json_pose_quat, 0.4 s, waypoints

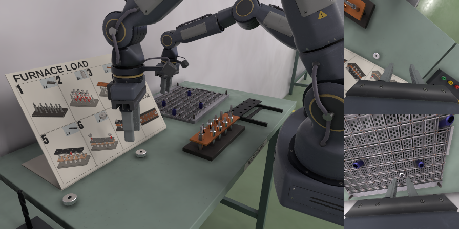R 703 -237 59, 15 -1 -99, 9 100 0, 25. L 459 291 146, 0 0 -100, -40 92 0, 44. Base. Camera 100 716 418, 47 -79 -39, -86 -51 -1
{"right": {"position": [0.703, -0.237, 0.059], "rotation": [0.073, 0.047, 0.996, -0.002], "gripper": 0.025}, "left": {"position": [0.459, 0.291, 0.146], "rotation": [0.001, 0.203, -0.979, 0.002], "gripper": 0.044}, "base": [0.000, 0.000, 0.000]}

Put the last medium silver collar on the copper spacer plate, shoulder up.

{"right": {"position": [0.704, -0.235, 0.037], "rotation": [0.069, 0.043, 0.997, -0.001]}}
